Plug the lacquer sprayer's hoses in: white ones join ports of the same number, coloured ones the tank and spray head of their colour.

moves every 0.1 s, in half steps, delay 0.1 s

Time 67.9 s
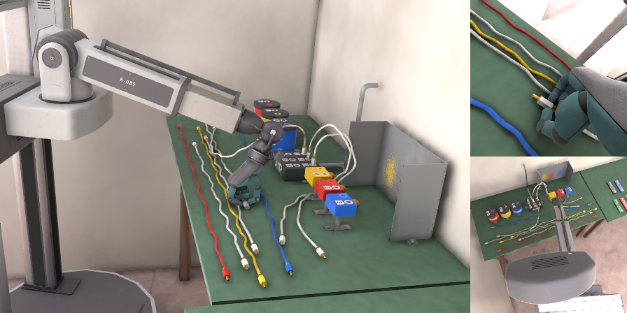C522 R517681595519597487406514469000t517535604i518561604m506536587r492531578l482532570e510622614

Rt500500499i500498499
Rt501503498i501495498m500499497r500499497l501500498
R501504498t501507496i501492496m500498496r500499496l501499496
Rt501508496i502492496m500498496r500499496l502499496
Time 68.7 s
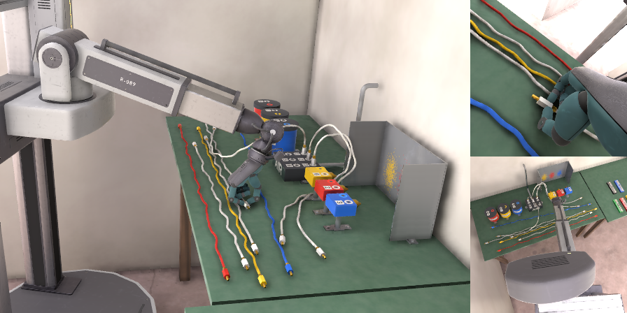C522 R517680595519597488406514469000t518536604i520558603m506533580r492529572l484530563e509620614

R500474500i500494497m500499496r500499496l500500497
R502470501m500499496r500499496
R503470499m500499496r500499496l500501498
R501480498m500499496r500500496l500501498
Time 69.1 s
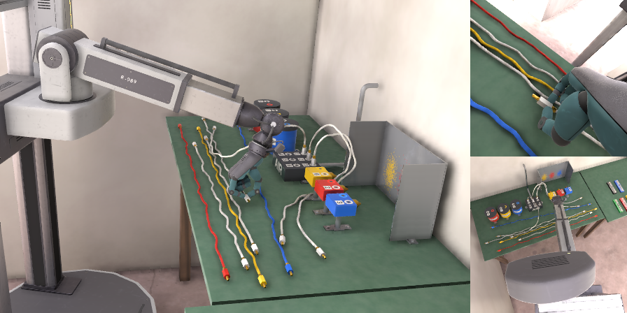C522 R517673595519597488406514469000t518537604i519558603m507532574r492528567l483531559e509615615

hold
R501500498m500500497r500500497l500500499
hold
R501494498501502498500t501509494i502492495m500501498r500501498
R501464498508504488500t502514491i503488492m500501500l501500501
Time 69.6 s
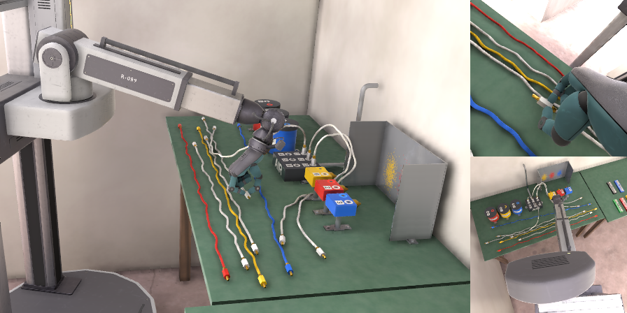C522 R517673595519597488406514470000t518537604i519558603m507532571r492528565l483531557e509614614

R504430497515508474500t502515490i503487491m500501500r500501498
R521412502523510463500t502517489i503486491l501500500
R546412506531512457500m500500499
R565418508534512454500t501517489
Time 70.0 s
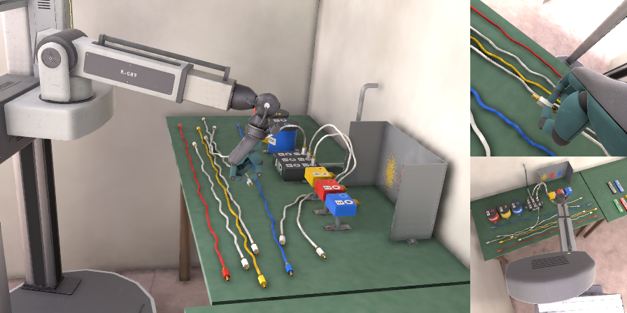C522 R521658596538592498410537479000t518537605i519557603m507533570r492529564l483531557e502595608

R573428510536512455500
R579434513536514455500
R580438515538514456500
R579440522539514457500
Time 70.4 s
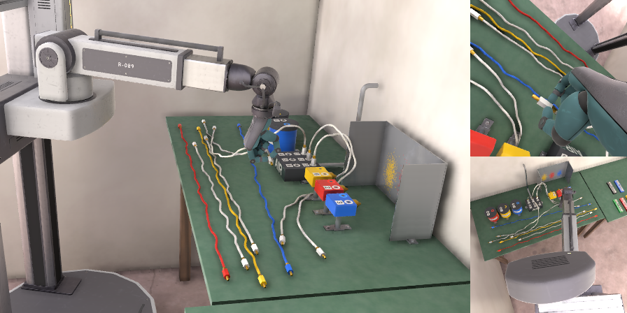C522 R538641599566574515426567501000t517537605i519557603m507532570r492529564l483531556e501584599

R573446532541512458500
R554458557546512463500
R533474582548512466500
R510490599550512472500
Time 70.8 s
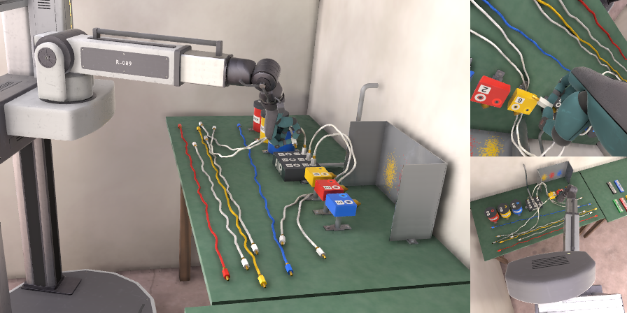C522 R552629612587542527451580535000t517537605i519557603m507532570r492529564l483531556e498584598

R494502609553512475500
R487508614554512482500
R485508618555514488500
R485508618554514491500
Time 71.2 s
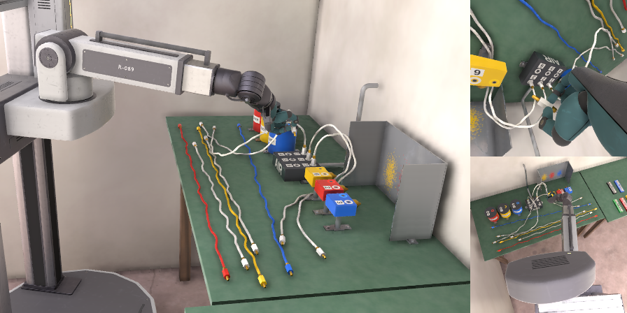C522 R551629633594521529465568565000t517537605i519557603m507532570r492529564l483531556e488595609

R485508618552514495500
R487508619549512500500
R487510619545512505500
R488518617543510508500
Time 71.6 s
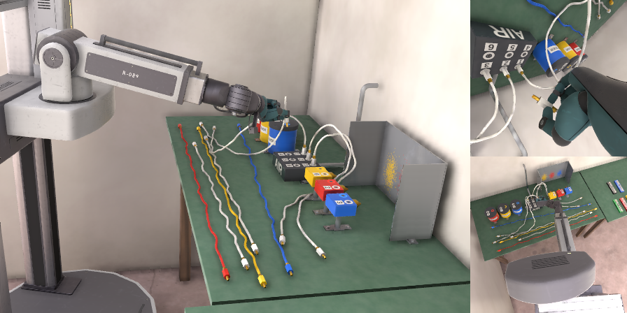C522 R548629658597509523475540588000t517537605i519557603m507532570r492529564l483531556e482605626

R493530606539512511500
R507558557534518517500
R521584506531524522500
R531590482525524522500
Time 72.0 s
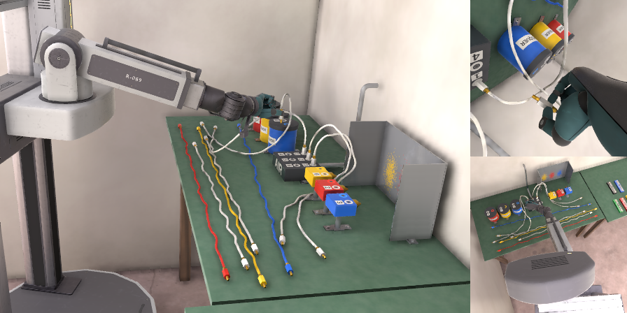C522 R549641674598516511488509599000t517537605i519557603m507532570r492529564l483531556e481618638

R536580482518520518500
R534566490510512512500
R527550496504506506500
R514528498
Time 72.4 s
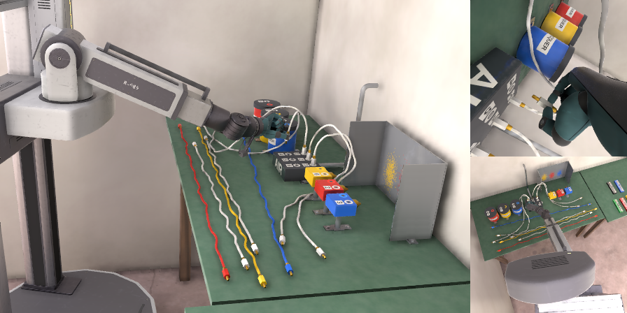C522 R555655672597524503497500600000t517537605i519557603m507532570r492529564l483531556e487629639

hold
R501500498
hold
hold
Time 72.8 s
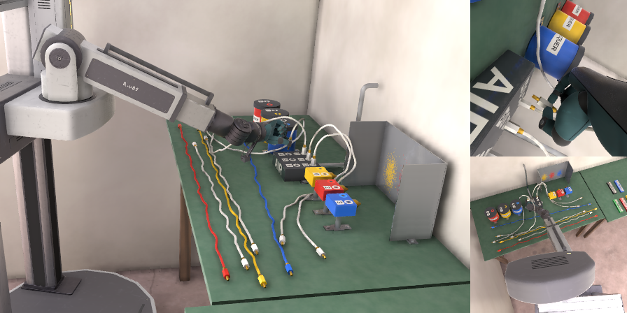C522 R557657672597524502498500600000t517537605i519557603m507532570r492529564l483531556e488630639

hold
hold
R501498498
hold
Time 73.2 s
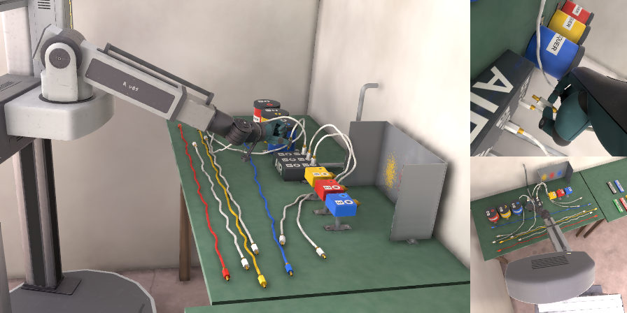C522 R557657672597525502498500600000t517537605i519557603m507532570r492529564l483531556e488630639

hold
hold
hold
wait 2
R504512497
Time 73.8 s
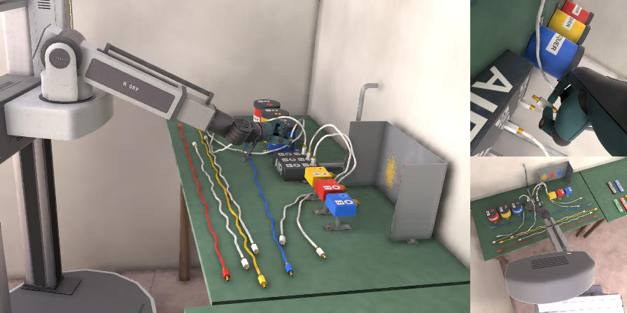C522 R557657672597525502498500600000t517537605i519557603m507532570r492529564l483531556e488630639

R505524498
R505522498
R503514499
R501508498
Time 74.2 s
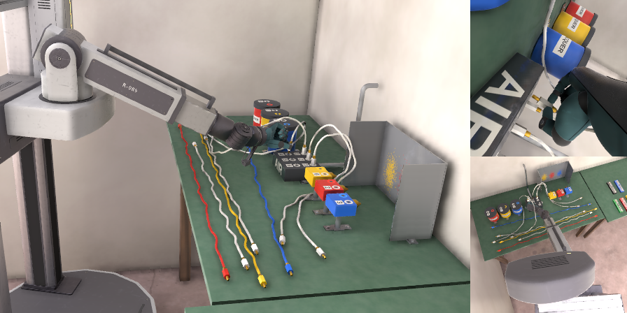C522 R557661672597525502498500600000t517537605i519557603m507532570r492529564l483531556e488634639

R498506499
R496506498
R496506500
hold
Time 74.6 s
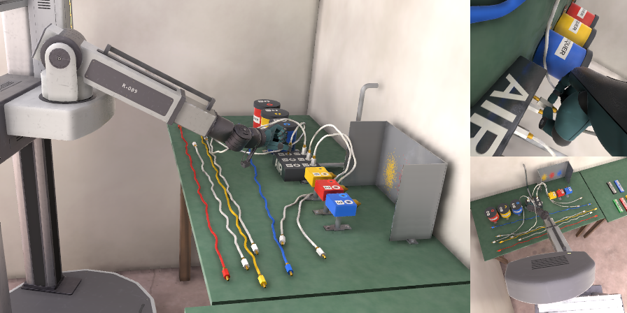C522 R557662672597524502498500600000t516537605i519557603m507532570r492529564l483531556e488635639

hold
R501504498
hold
hold
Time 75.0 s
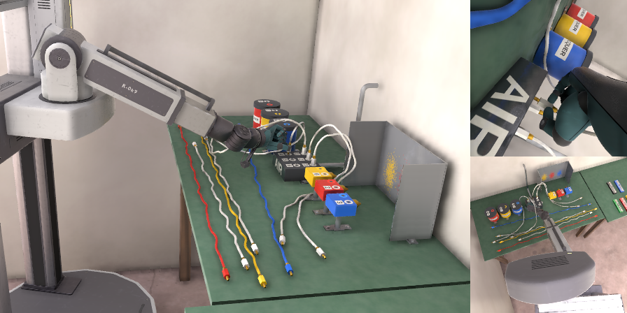C522 R556662672597524502498500600000t516537605i519557603m507532570r492529564l483531556e488635639

R499504497t504520485i504483488m500500501l500500501
R497506496t506528474i506476478l500500502
R500512496t507531470i507474474l500500501
R505516494i507474473
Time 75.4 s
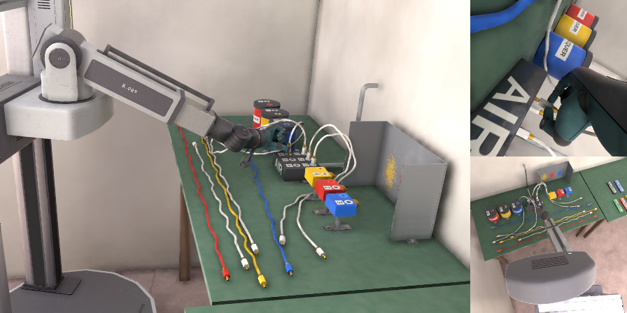C522 R556663671597524502498500600000t516538605i519557603m507532570r492529564l483531557e488635639

R505518494t507531470
R503520495m500500499
R504524496
R504524496
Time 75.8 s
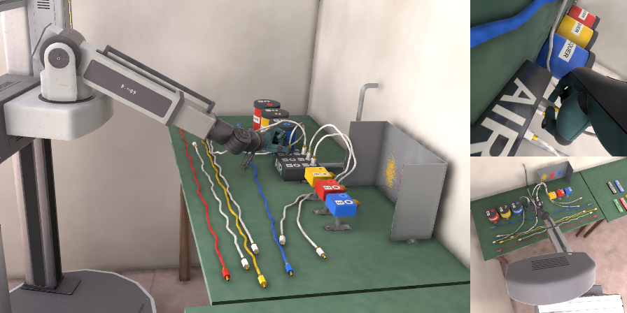C522 R556665671597524503497499600000t512540604i519560603m507532570r492529564l483531557e488637639

R504522496t511528473i508471472
hold
hold
hold
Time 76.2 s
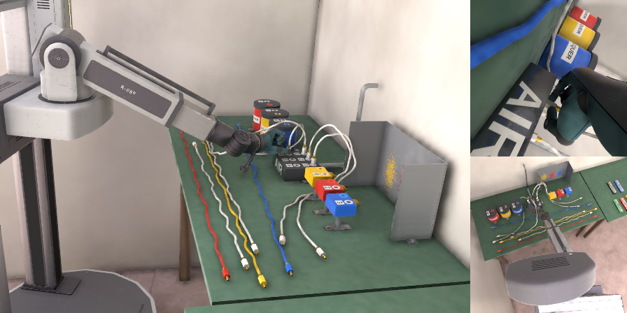C522 R556666671597525503497499600000t511541603i519560603m507532570r492529564l483531557e488638639

hold
R504506497t511527475i508471474l501500500
R501500498t510524479i506474478m500500499r499500498l501500499
R503490499t509520483i505476482r499499497l501500498
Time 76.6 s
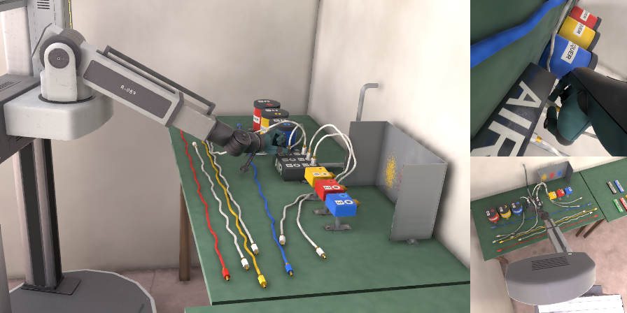C522 R556666671597525502498499600000t512541604i519560604m507532570r492529564l483531556e488638639

R504480500t508517487i504480487m500499498
R506476501t505513490i503484491r500499497l501500498
R507472499t502509493i501489495
R507478499t500506495i501493497r500500499l500501500
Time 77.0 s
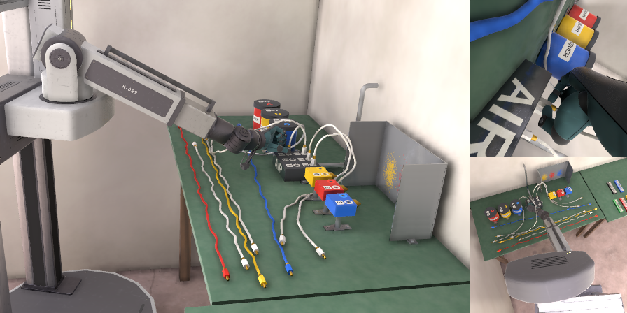C522 R557663672597524502498500600000t519538605i519558603m507531568r492528561l483530554e488635639

Rt499506496i501495498m500500501r500501501l500501502
Rt500505497m500501502l501500503
Rm500501503r499501502l501500503
Rt500507496i501496498m500501504r499501502l501500504
Rt501514491i502490494m500501505r499501503l501500505
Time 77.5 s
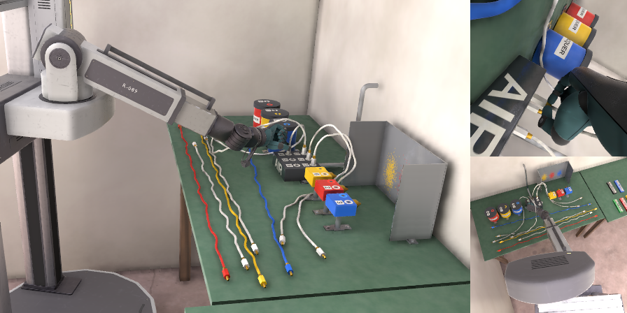C522 R557662672597524502498500600000t519538605i520556602m507532570r492529563l483531556e488634639

Rt502521484i504483488
R504502496t502523481i504481485m500500501r500500499l501500501
R507506495m500500498r500500497l501500499
R508510493t503522482m500500497
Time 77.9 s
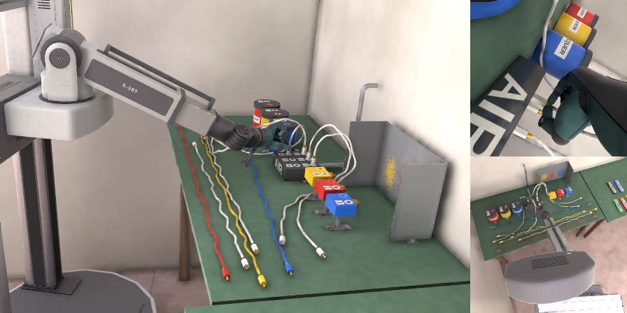C522 R557662672597524502498500600000t518539604i520555602m507533573r492529566l483531559e488634639

R508514493r500500497l501500499
R510514494m500500498
R510512494
hold
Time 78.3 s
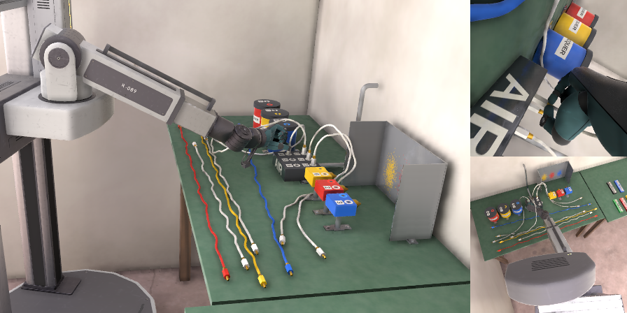C522 R557662672597524503497500600000t517540604i519555602m507533571r492529564l483531557e489635639

hold
R507506495t504519485i504483487m500500501r499500500l500500501
R504500496t502509493i501493495m500501507r499500504l501499504
Rt500494499i499506501m499502512r499501507l500501508
R498498495t500489502i498511503m499503513r499502512l500502512
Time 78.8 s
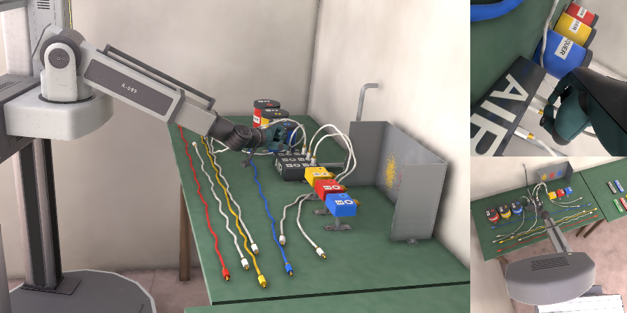C522 R557662672597525502498500600000t517539603i519557601m507533576r492529569l483530561e488634639

R470494496t500487503i498512504
R440490499t500492502i498510503m500501505r500501505
R427478503t500498499i499503501m500501502
R436462503498498499500i500499500m500501502l500501502
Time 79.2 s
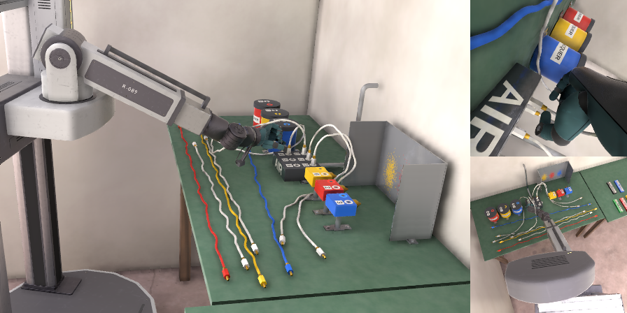C522 R548660671597525502498500600009t517528605i517569605m506536585r491531578l482532569e478631639

R472440484486486488500
R508424457469472478500m500500501
R513426426454462475500
R497436404445458477500
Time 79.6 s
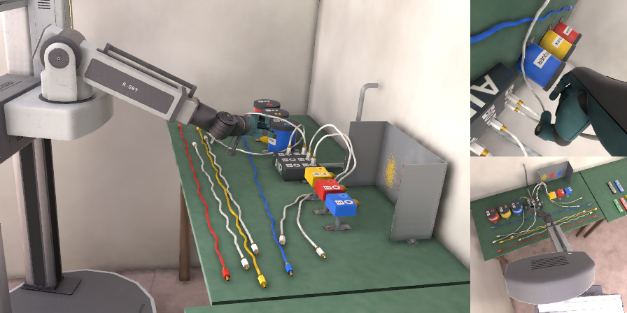C522 R544646667598515513485517597008t517529604i518567605m506536587r492531578l482532570e477618629

R482440393440460481500
R480438389439466487500
R478434388437468493500
R478432393433470500500
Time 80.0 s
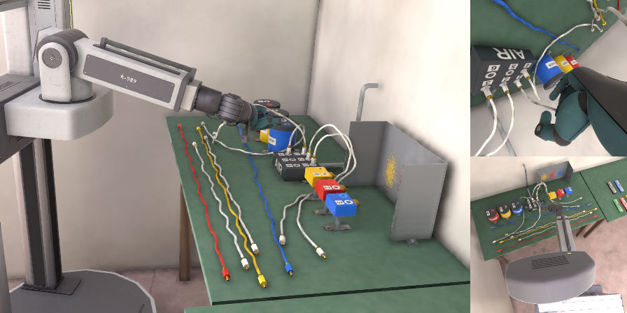C522 R539633645593514535464559572008t517529604i518567605m506536587r492531578l482532570e479598610

R477436399431474508500
R476442405430476514500
R472450414429478520500
R465460422430480527500
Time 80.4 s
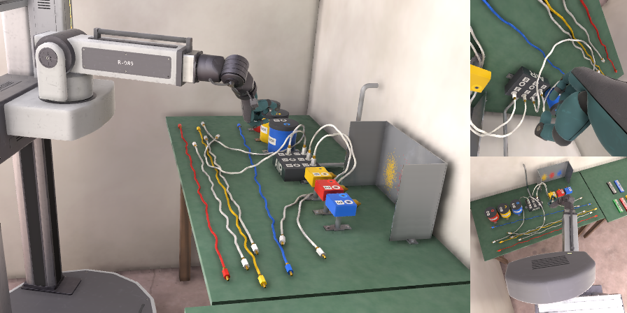C522 R533620623583540540448582525008t517529604i518567605m506536587r492531578l482532570e481574605

R460476433434486534500
R456488440435490541500
R461500453436494546500
R471508463437496549500
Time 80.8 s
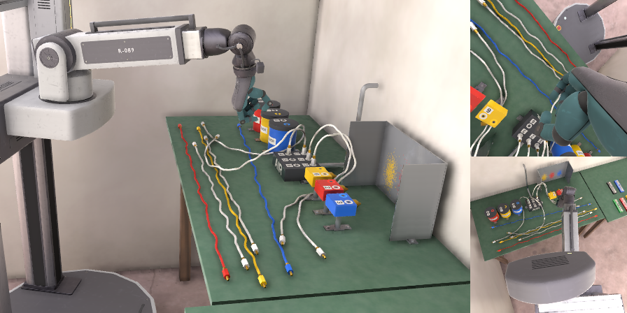C522 R521617607560579515425562477008t517529604i518567605m506536587r492531578l482532570e487564612

R501512471445498546500
R527510478452500541500
R528506489471500526500
hold
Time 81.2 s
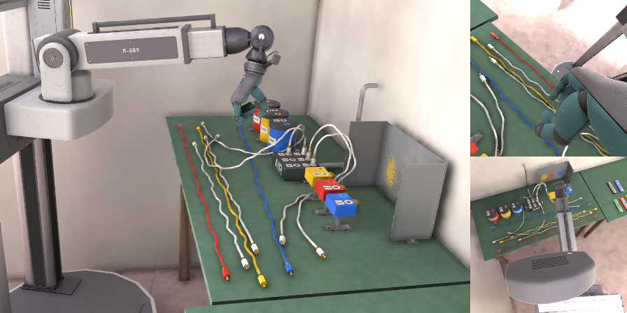C522 R522619601537592488413530461008t517529604i518567605m506536587r492531578l482532570e503568622

hold
hold
R503502499
hold
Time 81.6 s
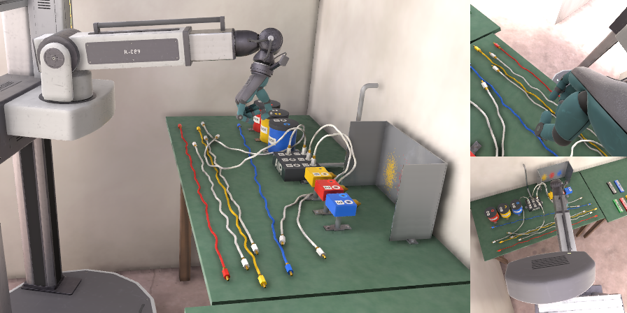C522 R523619601535593486412527460008t517529604i518567605m506536587r492531578l482532570e503569622

R503502499
R503504499
hold
hold
hold
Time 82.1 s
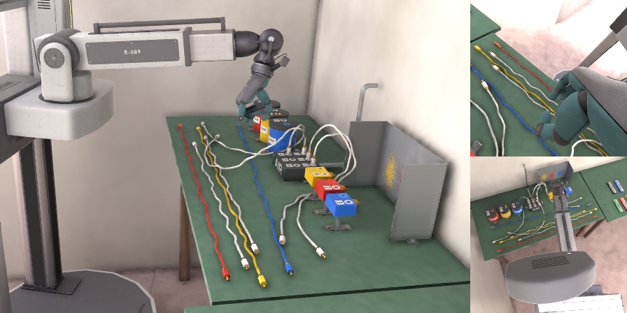C522 R523620601535593486412528460008t517529604i518567605m506536587r492531578l482532570e504569622

B500497500
B501488500
B503475500
B504462500
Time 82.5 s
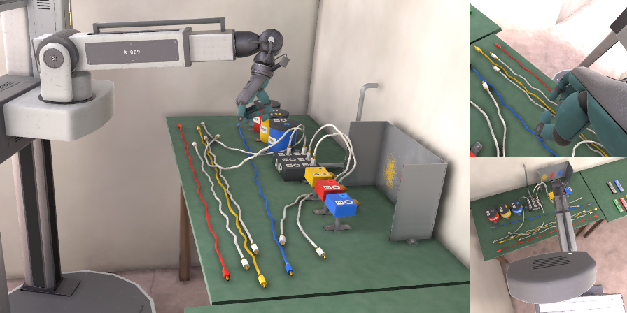C522 R523620596535593486412527460008t517529604i518567605m506536587r492531578l482532570e503569617

B505451500
B506445500
B507440499
B507439499
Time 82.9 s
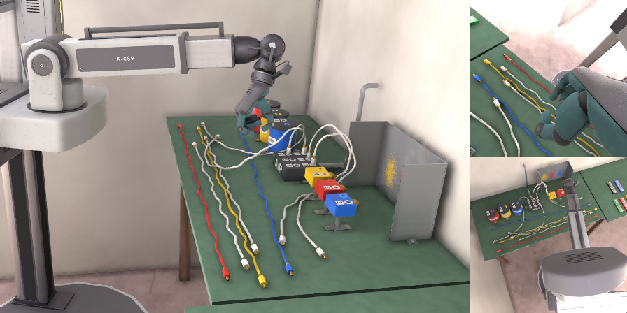C522 R522620572535593486412528461008t517529604i518567605m506536587r492531578l482532570e503569593

B506440500
B506445500
B505452500
B504464500
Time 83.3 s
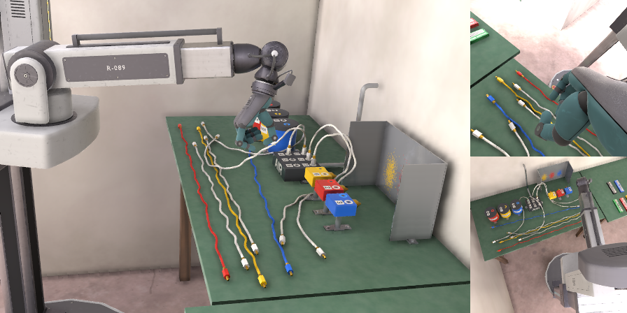C522 R522620547535593487412528461008t517529604i518567605m506536587r492531578l482532570e503569569

B502475500
B501488500
hold
hold
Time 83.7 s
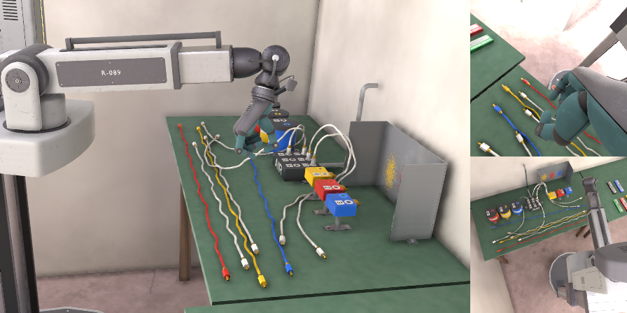C522 R522620541535593487412528461008t517529604i518567605m506536587r492531578l482532570e502569563

hold
hold
R502532496501502503500
R504568500501502507500
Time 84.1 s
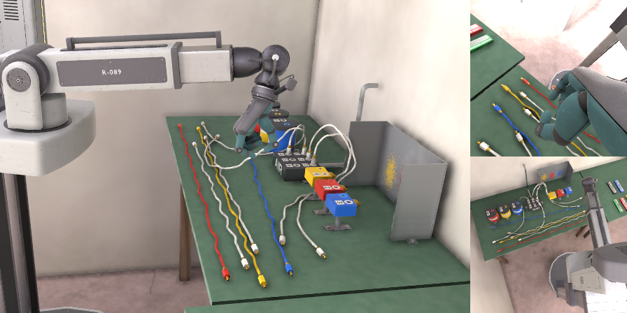C522 R522623541534593486412527461008t517529604i518567605m506536587r492531578l482532570e503571562

R506594501501504512500
R507608499501506516500
R507616499502508519500
R507616499502508519500
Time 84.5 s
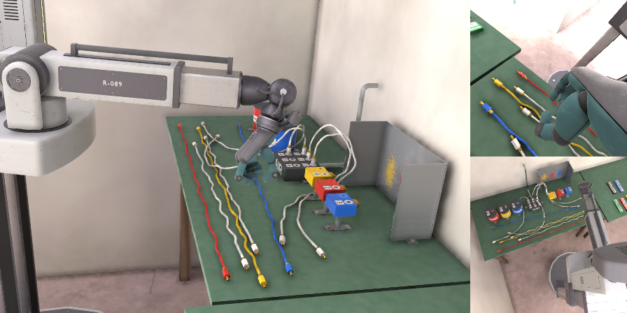C522 R522645542523596486408517465008t517529604i518567605m506536587r492531578l482532570e510591562

R506608501501506516500
R506592501501504512500
R504574500503504508500
R503554499502502505500
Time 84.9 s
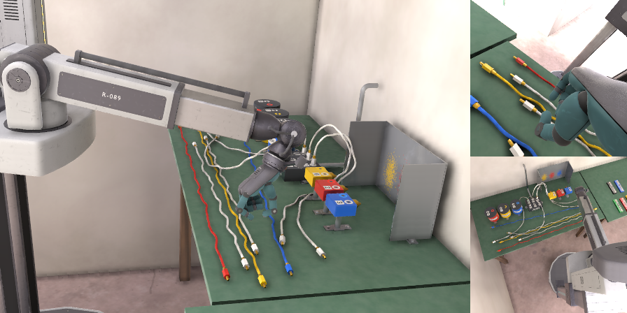C522 R523666542513598485405508469008t517529604i518567605m506536587r492531578l482532570e517610562

R501530498
hold
hold
hold
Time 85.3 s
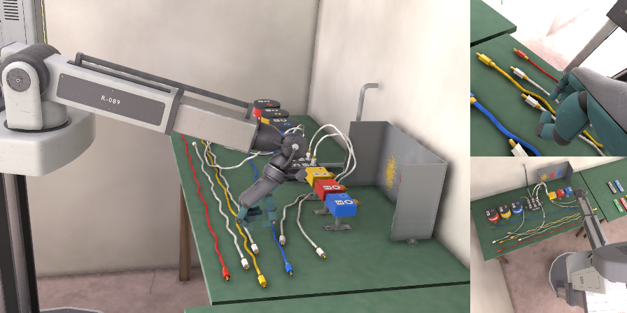C522 R523670542512598485405507469008t517529604i518567605m506536587r492531578l482532570e518613562

hold
hold
R500498500
hold
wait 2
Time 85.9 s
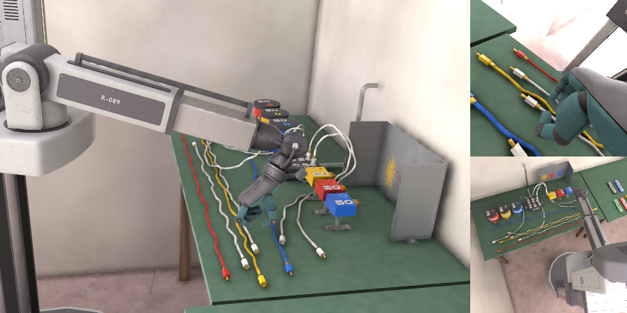C522 R523670542512598485405507469008t517529604i518567605m506536587r492531578l482532570e518613562

R499514484502502501500t500503500i500497499
R497528470t501503499m500500499l501500500
R497534471t501510496i502489495m500499497r500499497l501499498
R496534480499500502500t500501500i500499500m500501500r499500500l500500501
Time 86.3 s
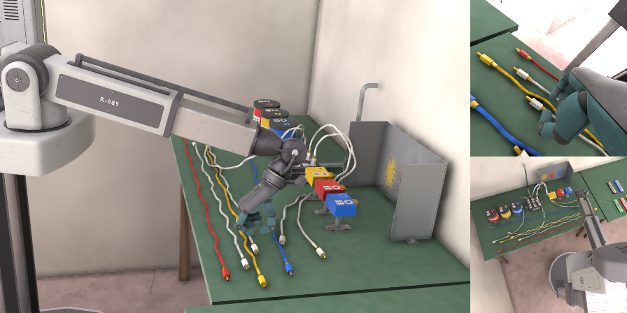C522 R522676537512598486405507470000t518535602i519560603m506536585r492531577l482532569e518617558

R498528490t500504499i501495498m500500499r500500499l501500500
R502520496t499496502i499504502m500501502r500501501l500501502
R501512498t500497501
hold
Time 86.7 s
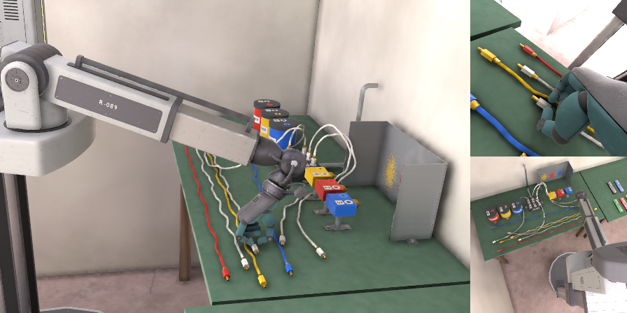C522 R522679536511598486405506470001t517533603i518562604m506536586r491532578l482532570e518621557

R503502499
R506502501
R506506501
R504508500
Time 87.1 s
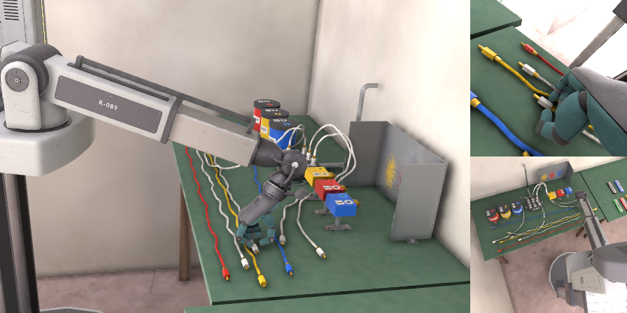C522 R523680537511598486405506470003t518532604i518563604m506537587r491532579l482533571e519622557

R504510500
R503510499
R503506499
hold
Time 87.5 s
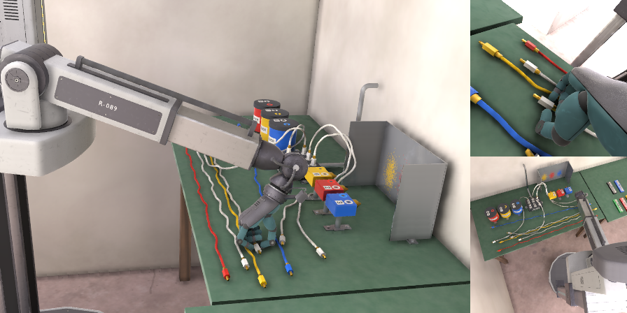C522 R523682537511598486405506470003t518532604i518563604m506537587r491532579l482533571e520624557

Ri500501501
hold
Rt500501501i500499501
R501502498t500505501i501496500
Rt500505500
Ri501495499
Rt500500498i500499499l501500500
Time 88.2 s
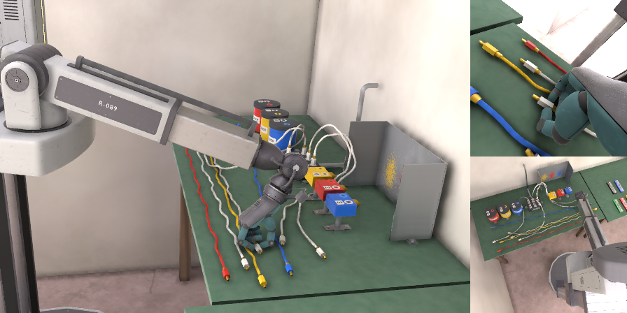C522 R523682537511598486405506470000t518535605i519561604m506537587r491532579l482533571e520624557

Rt500503497i500496497m500498497r500499496l501499498
Rt501507496i501493496m500498496l501499496
Rm500498496r500499496l502499496
R501498498t501508497i502492497m500498496r500499496l502499496
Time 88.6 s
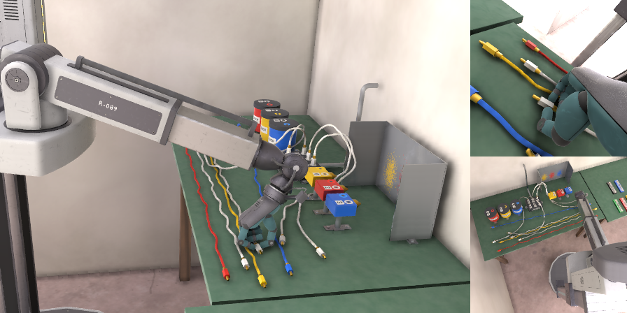C522 R523682537511598486405506470000t518535603i519559603m506535583r492531575l482531567e520624557

R501492498i501493497m500498496r500499496l502500496
R501484498t500505498i500496498m500499496r500499496l501499496
R500478500t501506497m500499496r500499496l501500496
R500476500t501507496i501495498m500499496r500499496
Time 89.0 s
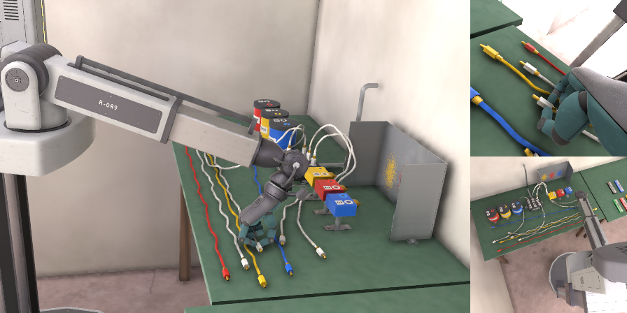C522 R523679537511598486405506470000t518536604i519558603m507533579r492530571l484530562e519621557

R501470498t501508495i501494497m500499496r500499496l500500498
R501468498t500509495i501493497m500499496r500499496l500500498
R501480498
Rm500500496r500500496l500501498
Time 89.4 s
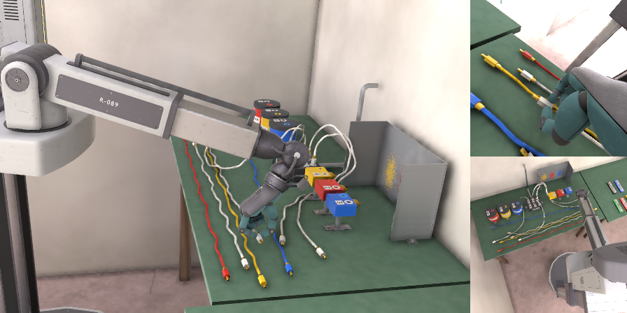C522 R523673537511598486405506470000t518536604i519558603m507532574r492528567l483531559e519616557

R501500498
hold
R500498504t501511493i502491495r500500497
R493492537t501513492i502489494r500500498l501500501
R485486571504500497500t502514491i503488493r500501499
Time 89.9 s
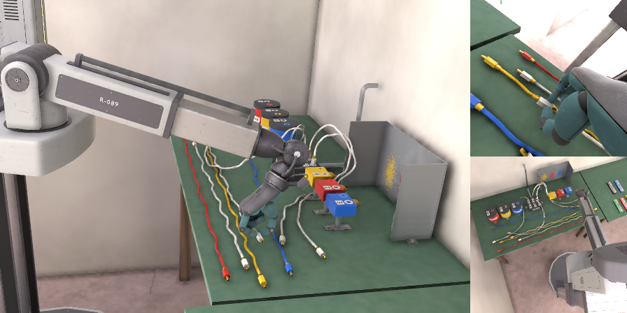C522 R523673538511598486405506470000t518536605i520557603m507532571r492529565l483531557e519615560

R477482594514496489500t502515490m500500501l501500502
R476480602527494478500t502516489i501488492
R481480600538494470500t502517489
R487480592547496465500
